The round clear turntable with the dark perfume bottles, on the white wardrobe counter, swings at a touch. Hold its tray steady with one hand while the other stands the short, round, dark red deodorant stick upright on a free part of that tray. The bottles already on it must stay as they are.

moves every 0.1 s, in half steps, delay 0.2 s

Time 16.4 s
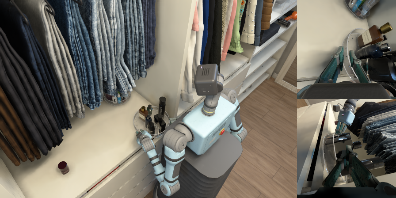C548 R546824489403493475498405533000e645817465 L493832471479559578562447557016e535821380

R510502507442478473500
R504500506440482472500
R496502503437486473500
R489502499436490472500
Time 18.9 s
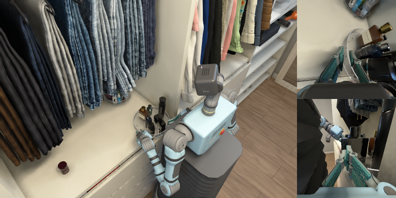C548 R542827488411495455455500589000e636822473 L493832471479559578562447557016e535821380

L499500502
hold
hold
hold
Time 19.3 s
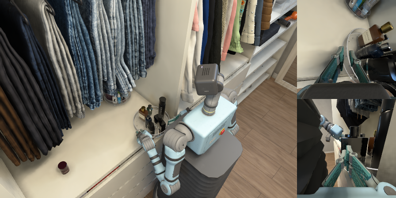C548 R542827488411496455455500589000e637822473 L493832471478561577563449558016e535821381

hold
L502500501504500497540
R498502499501500498500 L500498500504502497540
L493488496504506497540
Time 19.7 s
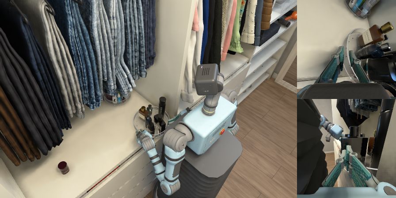C548 R542827488411496455455500589000e637822473 L493832471478560577563449558016e535822381

L483476494504512497537
R500502500 L474466489501524494500
L465466485500528487500
L448480483497512470500
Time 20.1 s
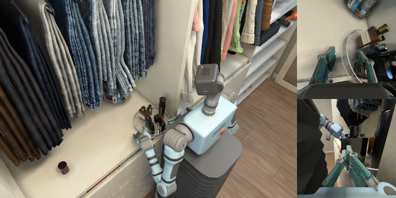C548 R542827488411496455455500589000e637822473 L491828470484559579565446553072e519816373

L432496488496488453500
L422504490495472448500
L420506489495464448500
L420506485494460450500
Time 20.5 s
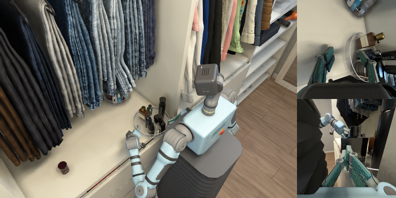C548 R542827488411497455455500589000e637822473 L480825467502563578552433553072e497801368

L420506480495458453500
L424504473496458453500
L427502468496458453500
L434502462496456453500
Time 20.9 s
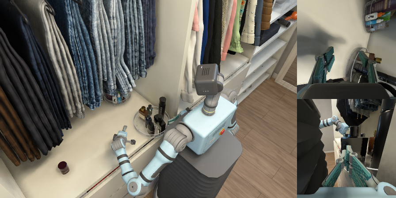C548 R542827488411496455455500589000e637822473 L466826465504564576515424563072e492797368

L442504460500458455500
L449506454501456453500
L454506453503458454500
L460508451503458454500
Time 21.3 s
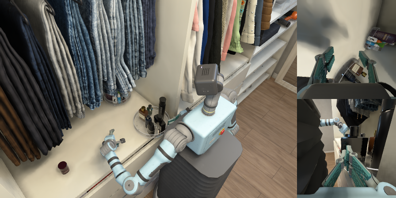C548 R542827488411496455455500589000e637822473 L450826456503564577465429561072e487788365

L462510447503456454500
L464512446504456457500
L461512445505454458500
L459512444504452462500
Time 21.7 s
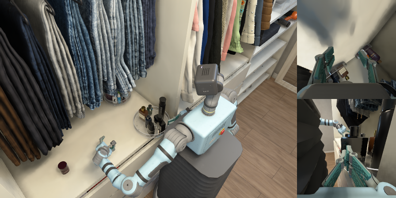C548 R542827488411496455455500589000e637822473 L443827447501561579432443545072e486782362

L454512441503450463500
L449512436504448466500
L443510436506446470500
L435510429506442474500
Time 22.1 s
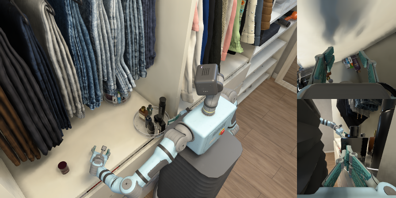C548 R542827488411496455455500589000e637822473 L432830433490560580406469511072e485773357

L427506428506442479500
L420500428510442485500
L416494431513444491500
L411490436517444497500
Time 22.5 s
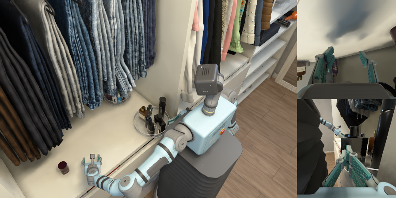C548 R542827488411496455455500589000e637822473 L418831418469559574405487471072e485768356

L408484443521446504500
L419486461523454507500
L434488480522464509500
L453494495516474508500
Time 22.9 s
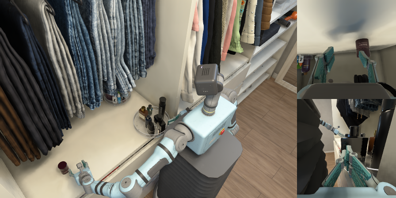C548 R542827488411496455455500589000e637822473 L400828406444551565422496437072e486775357

L470496503511484505500
L484498505507490504500
L495500506
hold
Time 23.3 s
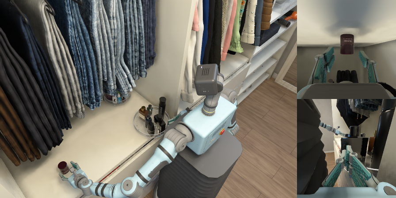C548 R542827488411496455455500589000e637822473 L392827404432542560434501425072e486781361

hold
hold
hold
L486504511499504502500
L473510522
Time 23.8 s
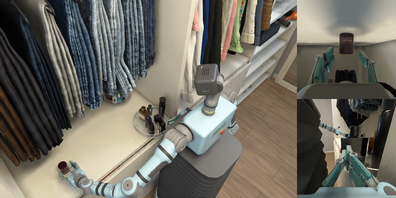C548 R542827488411496455455500589000e637822473 L391827404431541560435501424072e486782361

L467516530498504499500
L468516529498502499500
L475512523
L482508518
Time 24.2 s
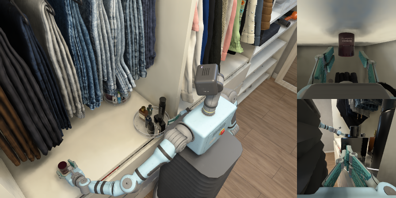C548 R542827488411496455455500589000e637822473 L386829408433541562433500426072e482789373

L491506509
hold
L500500500
hold
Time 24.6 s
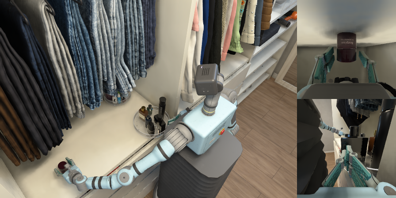C548 R542827488411496455455500589000e637822473 L383831411433541562433500426072e479789379

L500500500500500500460
L500500500500500500460
L500500500500500500460
L500498500500500500460
